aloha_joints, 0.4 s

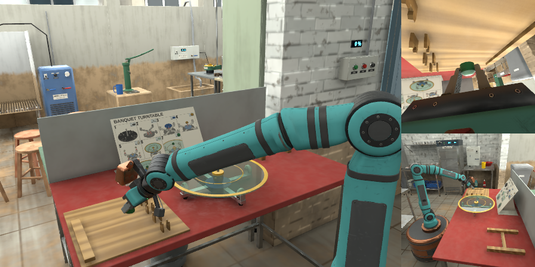R joints -50 -5 120 -24 24 32, 514 485 87, 56 42 -72, -60 80 0, 31. Camera -443 540 626, 91 -29 -30, -31 -95 -3
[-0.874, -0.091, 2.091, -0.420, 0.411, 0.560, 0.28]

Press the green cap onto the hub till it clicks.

[-0.680, -0.164, 2.133, -0.333, 0.429, 0.435, 0.15]
